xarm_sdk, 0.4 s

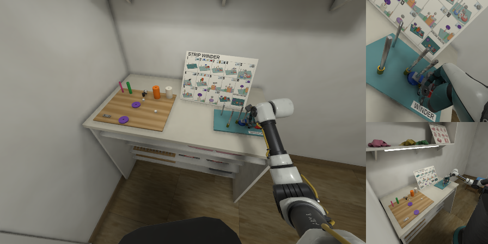R 561 -450 48, 0 1 -100, 97 -25 0, 13, tips 16 27 124, 15 67 125, 7 43 74, -10 41 66, -21 39 60. Base. Head -8 43. Camera 101 -16 598, 68 -10 -72, -14 -99 1
arm.set_servo_cartesian([560.5, -449.9, 48.0, -179.8, -0.4, 75.2])
arm.set_gripper_position(115)
arm.move_thumb(15.6, 27.0, 124.3)
arm.move_index(15.2, 66.7, 125.2)
arm.move_middle(6.5, 43.4, 73.8)
arm.move_ring(-10.1, 40.7, 65.6)
arm.move_little(-21.0, 39.1, 59.5)
base.move(0.0, 0.0, 0.0)
head.move(-8.1, 43.1)

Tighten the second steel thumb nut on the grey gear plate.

arm.set_servo_cartesian([560.9, -450.1, 48.2, -179.8, -0.3, 75.2])
arm.set_gripper_position(0)
arm.move_thumb(18.1, 54.9, 114.0)
arm.move_index(19.6, 40.0, 114.6)
arm.move_middle(6.5, 43.4, 71.3)
arm.move_ring(-10.1, 40.7, 63.1)
arm.move_little(-21.0, 39.1, 57.5)
